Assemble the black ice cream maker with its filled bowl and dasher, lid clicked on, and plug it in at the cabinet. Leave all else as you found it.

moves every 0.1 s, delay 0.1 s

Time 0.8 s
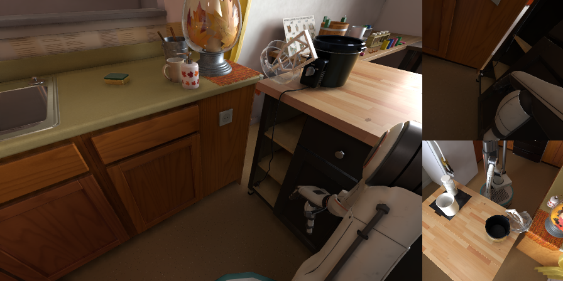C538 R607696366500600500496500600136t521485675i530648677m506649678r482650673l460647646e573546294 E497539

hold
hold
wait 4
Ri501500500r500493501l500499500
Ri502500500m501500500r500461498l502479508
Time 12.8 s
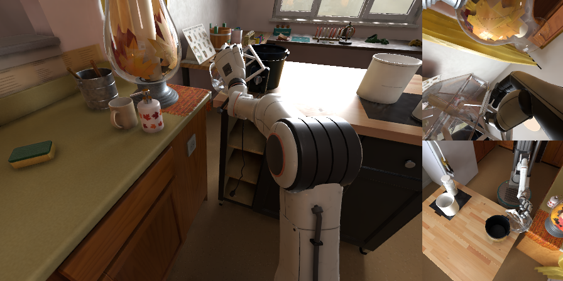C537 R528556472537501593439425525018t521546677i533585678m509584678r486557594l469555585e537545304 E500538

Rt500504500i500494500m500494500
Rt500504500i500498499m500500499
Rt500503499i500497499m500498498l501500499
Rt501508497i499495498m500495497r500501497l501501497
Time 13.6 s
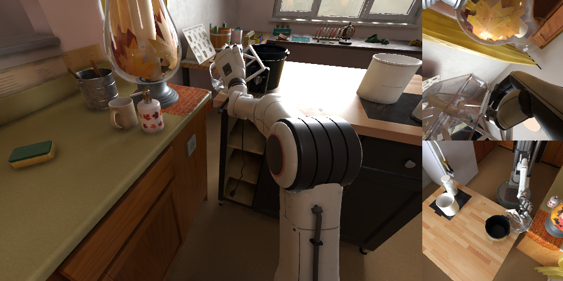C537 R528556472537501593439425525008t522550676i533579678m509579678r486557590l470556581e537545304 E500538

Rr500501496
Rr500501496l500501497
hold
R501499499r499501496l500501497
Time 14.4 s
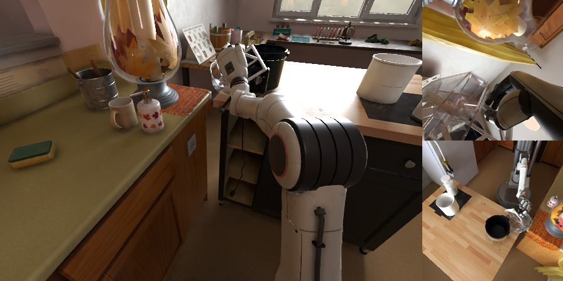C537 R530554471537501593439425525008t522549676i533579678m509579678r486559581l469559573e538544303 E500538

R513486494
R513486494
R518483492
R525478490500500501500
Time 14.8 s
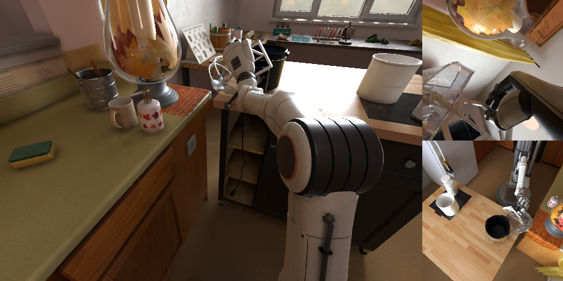C537 R537548468537501593438425525008t522550676i534580678m508578678r486560580l469559572e541542299 E500538

R532477488502500506500
R536480487504500511500
R533490488505500514500
R528497491507501517500
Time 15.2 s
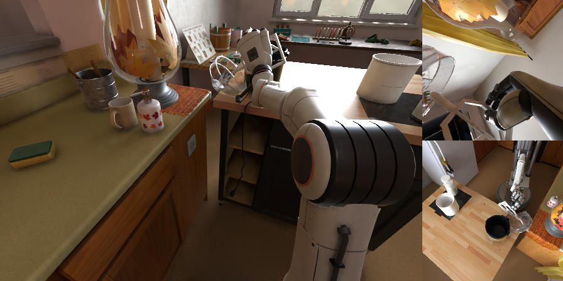C537 R550540464536502593447418522008t522550676i534580678m508578678r486560580l469559572e543540295 E500538

R523502493507501517500
R521504493507501517500
R521503493507501518500
R521503494507501518500
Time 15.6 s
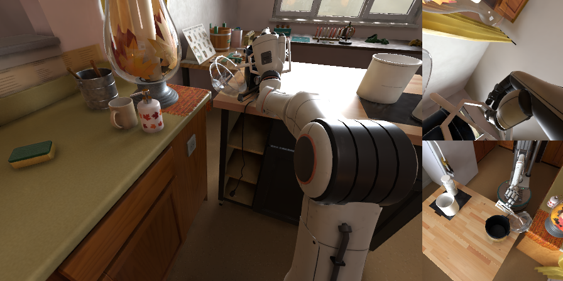C537 R561541460535502594474404512008t522550676i534580678m508578678r486560580l469559572e544541296 E500538

R522503494507502517500
R522504493507502518500
R522504493507501518500
R523505492506501518500
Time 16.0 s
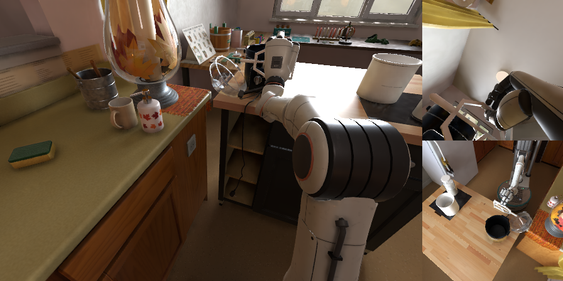C537 R570543458535502594501400502008t522550676i534580678m508578678r486560580l469559572e544542298 E500538

R525505491506502518500
R525505490507502518500
R525507490507501517500
R526508490507501518500
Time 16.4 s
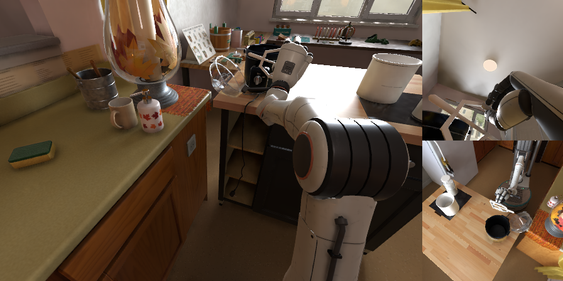C537 R580545454535502594524403493008t522550676i534579678m508579678r486560580l469559572e545542298 E500538

R526508489507502518500
R526508489507502518500
R526509488507502518500
R528509487507501518500
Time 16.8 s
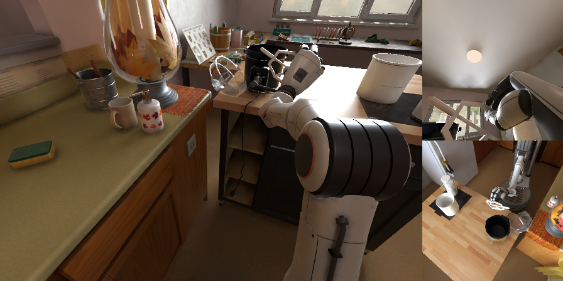C537 R592550449535501593552416482008t521550676i534579678m508579678r486560580l469559572e546542298 E500538

R528509487507501518500
R528509487506502518500
R527510488506502518500
R527509488506501518500
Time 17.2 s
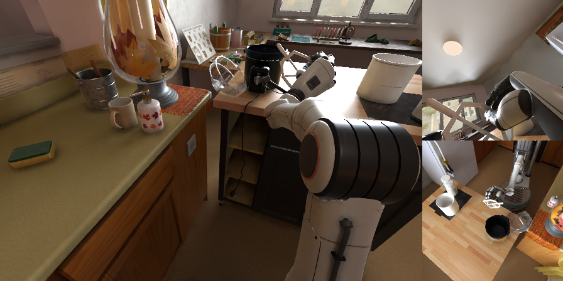C537 R603553445536501593569432474008t521550676i533579678m508580678r486560580l469559572e546541297 E500538

R526510488507501518500
R524510488507501518500
R522513489506501518500
R521513489506501517500
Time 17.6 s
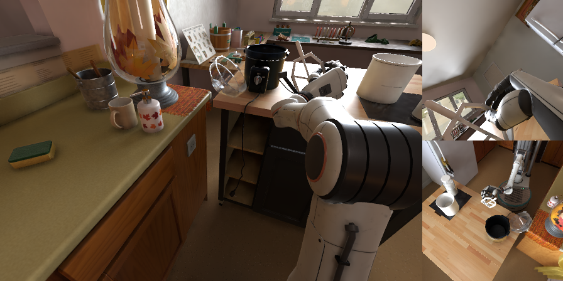C537 R615559439536501593586460468008t520550676i533578678m509580679r486560580l469559572e548540295 E500538

R518515490507501518500
R515517492507501518500
R511518494506501516500
R508518495505501514500
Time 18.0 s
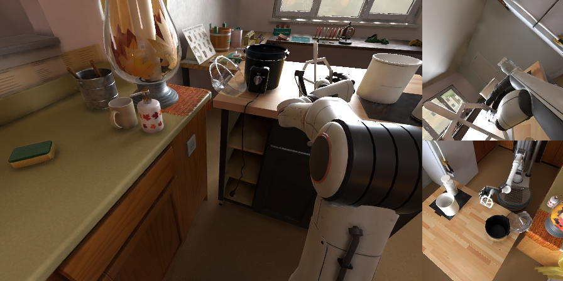C537 R621566437536500593592483464008t520550676i533578678m509580679r486560580l469559572e548540294 E500538

R506515497504501511500
R504510497502501508500
R502505498501500505500t504511497m500492496r499501499
hold
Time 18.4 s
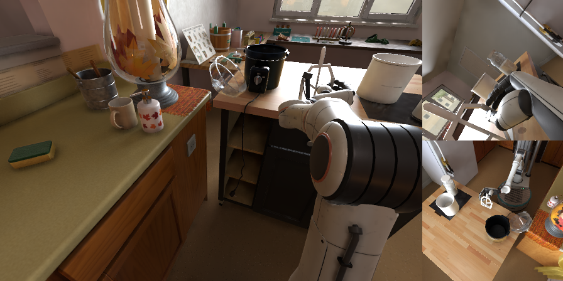C537 R624572436537500593593499463008t520550676i533578678m509580679r486560580l469559572e549540294 E500538

hold
hold
hold
hold
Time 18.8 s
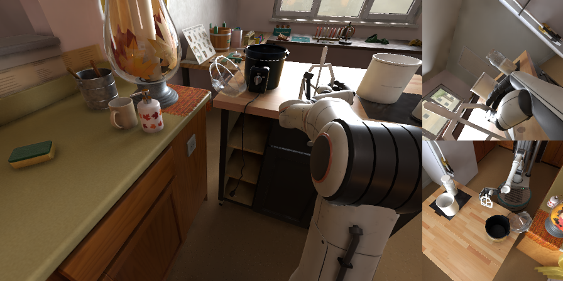C537 R624572436537501593593500463007t521550676i533578677m509580678r485561579l469559572e549540294 E500538

R499498499
hold
hold
hold
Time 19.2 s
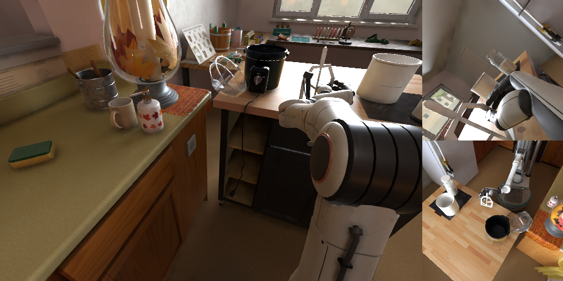C537 R624572436537501593593500463007t521550676i533577677m509580678r485561579l469559572e548540294 E500538

R499502498500500502500
R499506498501500505500
R499507499501500505500
R499507499500500505500
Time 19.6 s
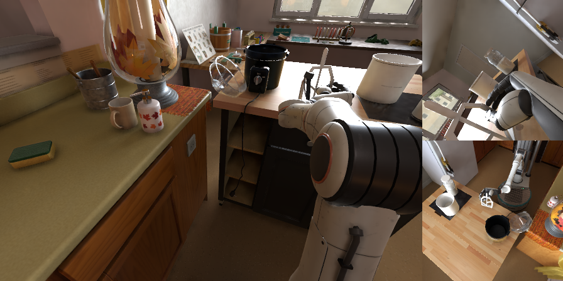C537 R623575436536502593593505463007t521550676i533577677m509580678r485561579l469559572e548540294 E500538

R499506498500500505500
R499505498500500505500t503508498i500498499m499494497
R499503499500500503500t501503499i500499500m500498499
Rt500499500i500501500m500501500l500500501
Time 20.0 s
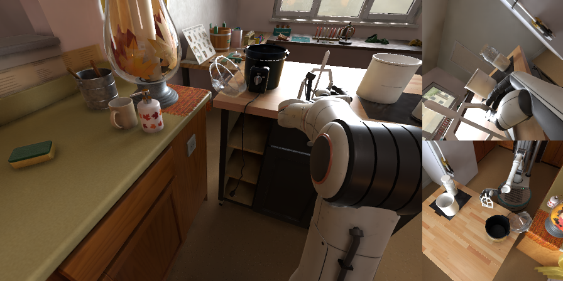C537 R623577435536504593593510463007t521550676i534578677m509580678r485561579l469559572e548540293 E500538

R500500499t500499500i500501500m500501500l500500501
Rt500498500i500502500m500502500l501500500
Rt500498500i500503500m500502500l501500500
Rt500494500i500508500m500507500r500499502l501499501
Rt500489500i500513500m500512499l500500504
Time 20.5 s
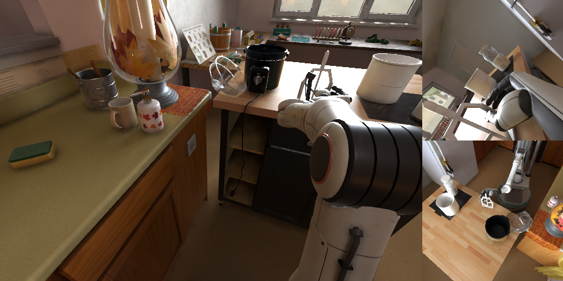C537 R623577435536504593593510463013t521547676i534581678m509583678r485561579l469559572e548540293 E500538

Rt500492501m500510500r501497509l500499505
Ri500507501m500506500r500498506l502496506
Rt501500500r500499504l502497507
Ri500501500r500500503
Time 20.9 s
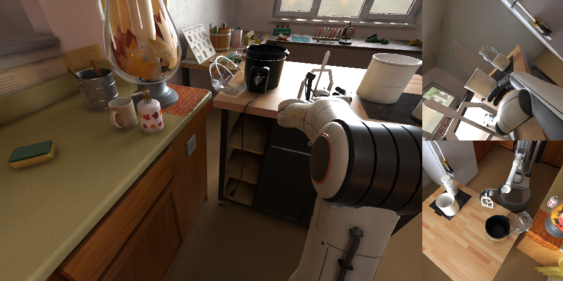C537 R623577435536504593593510463034t521538677i534593678m509594678r486558587l469556579e548540293 E500538

Rl500501504
Rr500500503l500500503
Rr500500503
Rr500500503
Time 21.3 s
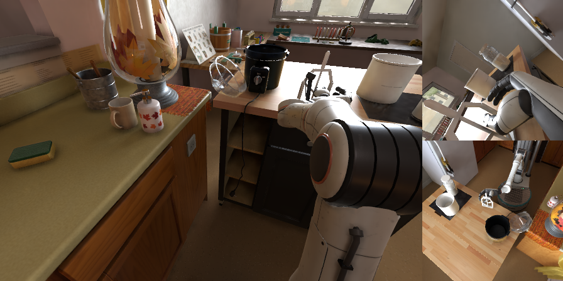C537 R623577435536504593593510463033t521539676i534594678m509594678r486558590l469556584e548540293 E500538

Rr500500503
R499499497t500499500i500501500m500501500
R494498488
R488496476i500501500
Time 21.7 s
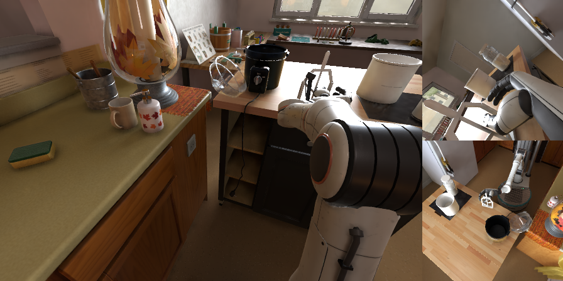C537 R623577435536504593593510463034t521539676i534594678m509595678r486558594l469555585e548539292 E500538

R481494465
R475494462500499500500
R467489471498495497500
R461484486497490494500
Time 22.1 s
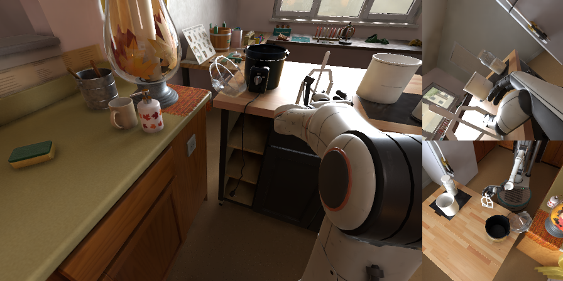C537 R613575421535504593593510465035t521538676i534595678m509595678r486558594l469555585e544535276 E500538

R461482507495486492500
R464482523494484491500
R465484529494484491500
R465484529495485490500
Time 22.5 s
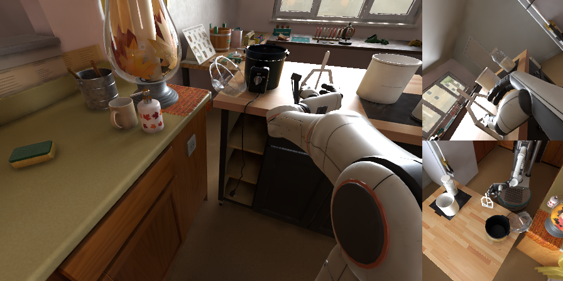C537 R596568426517509598599496484035t521538676i534595678m509595678r486558594l469555585e543534271 E500538

R465485527494485489500
R465487525494484488500
R465489522494485488500
R465490520494486488500
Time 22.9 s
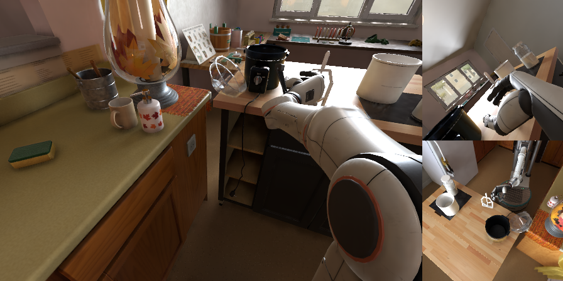C537 R582564436500515599598481503035t521538676i534595678m509595678r486558594l469555585e542534273 E500538

R465491518494486487500
R466492516494486487500
R466494514494487487500
R467495512494488487500
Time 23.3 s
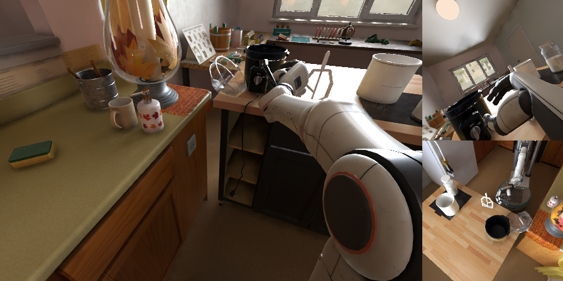C537 R567561444484526595590465525035t521538676i534595678m509595678r486558594l469555585e542534274 E500538

R468497511494488486500
R470498509493488485500
R471500508493488485500
R472500506494489486500
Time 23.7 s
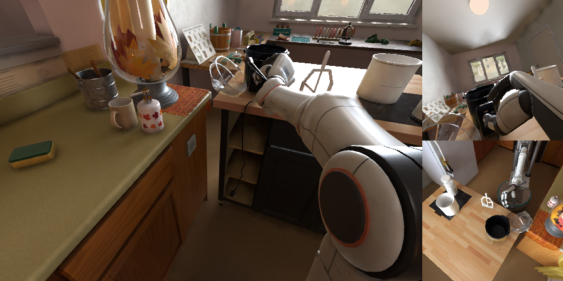C537 R553561449476540588575451543035t521538676i534595678m509595678r486558594l469555585e542535276 E500538

R473501504494489485500
R475502503494490485500
R478503502494490485500
R479504502494491485500
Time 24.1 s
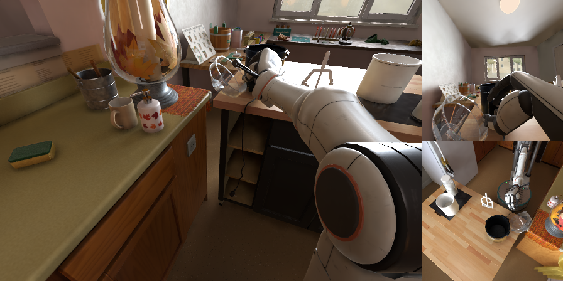C537 R541563451474554580555441559035t521538676i534595678m509595678r486558594l469555585e542535277 E500538

R482504500494491484500
R482505499494491484500
R485505498494492484500
R486505498494492484500
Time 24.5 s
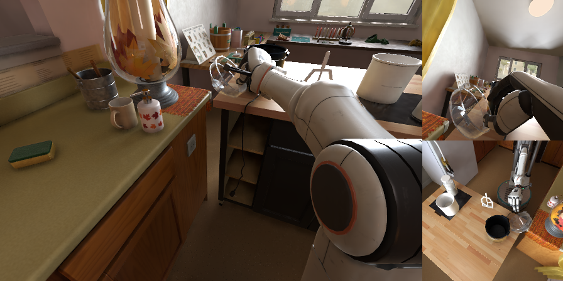C537 R533567451479569570529436572035t521538676i534595678m509595678r486558594l469555585e541535280 E500538

R489505497494493484500
R491505497494493484500
R494505496494494483500
R496505496495494484500
